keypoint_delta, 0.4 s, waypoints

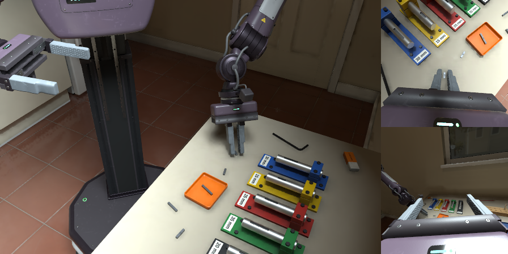R -212 285 519, 98 7 -20, -20 2 -98, 110. L 121 588 650, 9 87 -49, -98 0 -19, 14. Camera 606, 0 62 78, 100 0 0

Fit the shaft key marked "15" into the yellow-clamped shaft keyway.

R500500500500500499500500499 L500500500513501503486501498
